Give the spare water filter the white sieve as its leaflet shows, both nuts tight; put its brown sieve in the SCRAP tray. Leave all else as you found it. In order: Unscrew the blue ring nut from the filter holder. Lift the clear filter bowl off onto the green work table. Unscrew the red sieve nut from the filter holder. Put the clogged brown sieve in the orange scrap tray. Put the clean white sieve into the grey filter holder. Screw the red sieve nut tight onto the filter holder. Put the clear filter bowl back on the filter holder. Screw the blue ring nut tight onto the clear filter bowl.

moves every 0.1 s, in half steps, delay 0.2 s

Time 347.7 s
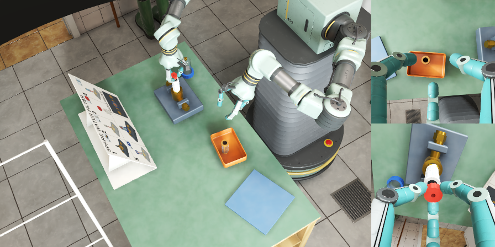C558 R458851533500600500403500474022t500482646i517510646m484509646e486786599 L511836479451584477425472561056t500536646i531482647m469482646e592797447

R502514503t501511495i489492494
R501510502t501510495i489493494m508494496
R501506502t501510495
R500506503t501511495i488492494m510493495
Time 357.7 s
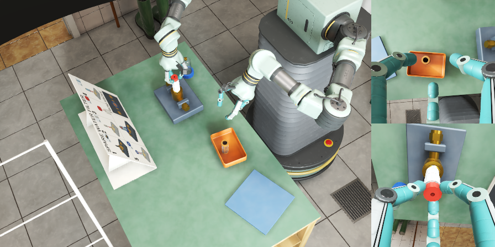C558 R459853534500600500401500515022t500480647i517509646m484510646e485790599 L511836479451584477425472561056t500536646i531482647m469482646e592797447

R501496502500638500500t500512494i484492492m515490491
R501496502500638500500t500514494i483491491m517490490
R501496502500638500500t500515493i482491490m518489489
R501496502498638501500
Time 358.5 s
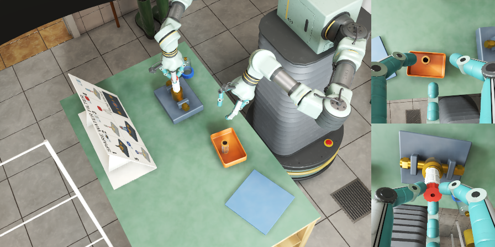C558 R459853534500600500506500600021t500480646i515509646m484509646e485793600 L511836479451584477425472561056t500536646i531482647m469482646e592797447

R501496502500638500500
R501498502500638500500
R501498502500638500500
R501496502498636501500
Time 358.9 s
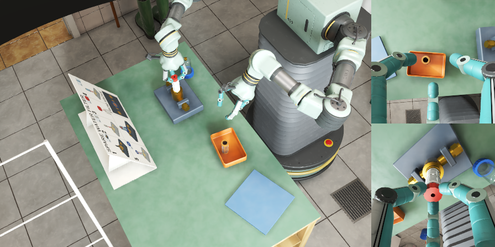C558 R459853534500600500575500566021t500481646i515509646m484510646e484796600 L511836479451584477425472561056t500536646i531482647m469482646e592797447

R501496502498636501500
R501498502498636501500
R501498502500638500500
R500498503500638500500
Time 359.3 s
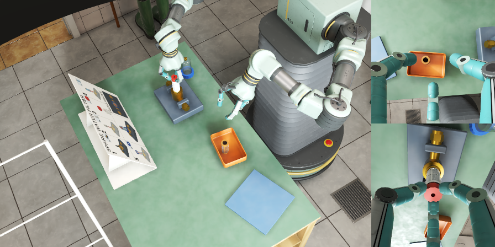C558 R459853533500600500600500493021t500481646i516509646m485510646e484799600 L511836479451584477425472561056t500536646i531482647m469482646e592797447

R501498502500638500500
R501498502498638501500
R501498502498638501500e501530492
R502498503498638501500
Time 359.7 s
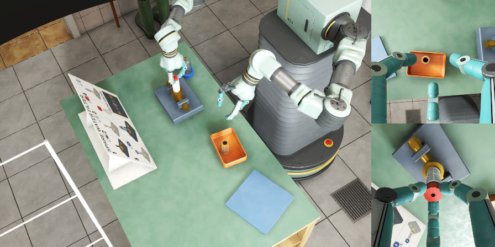C558 R459853533500600500565500424021t500481646i516509646m485510646e484802599 L511836479451584477425472561056t500536646i531482647m469482646e592797447

R502498503500638500500
R501498502500636500500
R501498502500636500500
R502498503500636500500
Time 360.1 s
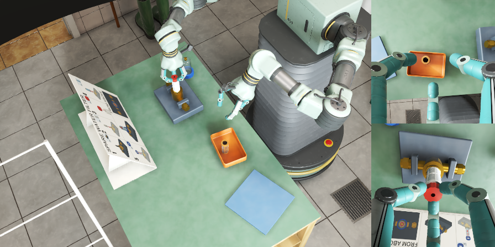C558 R459854533500600500491500400021t500481646i516509646m485509646e484806599 L511836479451584477425472561056t500536646i531482647m469482646e592797447

R502498503500630500500
R502498503500594500500
R501498502498552501500
Rt500511495i484493492m515490492
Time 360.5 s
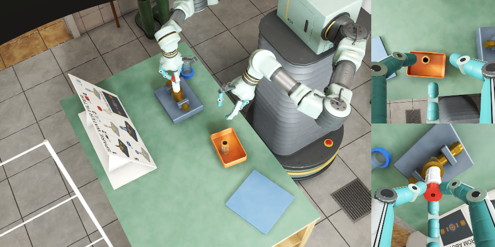C558 R458854533500600500425500434021t500481646i516509646m485509646e484809598 L511836479451584477425472561056t500536646i531482647m469482646e592797447

Rt500509496i487494494m512492494
R502498503500500500500t500511495i485493492m514491492
Rt500510495i487494493m512492493
Rt500505498i493497497m506496497
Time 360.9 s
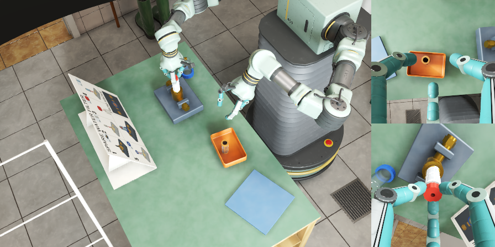C558 R458854533499600500416499446022t500480646i516509646m484509646e484810598 L511836479451584477425472561056t500536646i531482647m469482646e592797447

Rt500500501i500500501m501500500
Rt500498500i501501500m499501500
Rt500497500i502501500m498501500
R501498502t500496499i503502499m497501499
Rm497501500
Ri502501500
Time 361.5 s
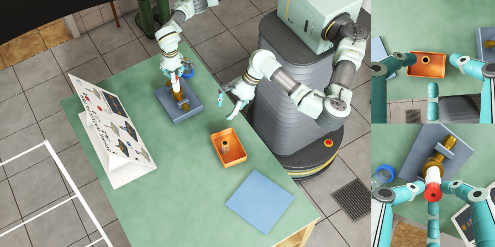C558 R459854534500600500416500445028t500477647i518510646m482511646e484810598 L511836479451584477425472561056t500536646i531482647m469482646e592797447

Ri502501500m497502500
R502496503500474500500
R502498503500430500500i502501500m498501500
R502498503500388500500i501501501
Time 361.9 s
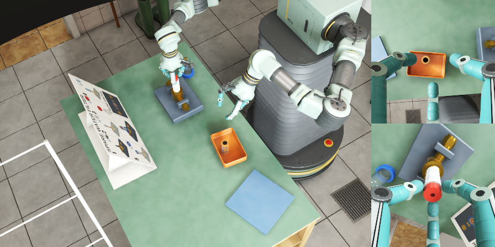C558 R458854533500600500418500443033t500475646i521512646m479512646e484810598 L511836479451584477425472561056t500536646i531482647m469482646e592797447

R502498503500364500500
R502496503500356500500
R500496503500354500500
R501498504500352500500
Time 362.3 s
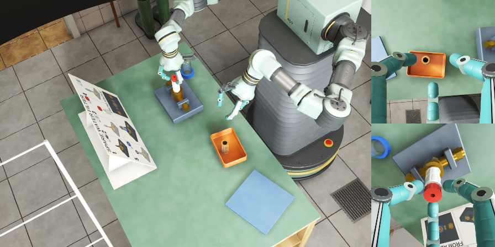C558 R459854533500600500473500404034t500475646i522513647m478512646e484806599 L511836479451584477425472561056t500536646i531482647m469482646e592797447

R500498503500352500500
R502498503500352500500e502484496
R501496502500354500500
R502496503500354500500
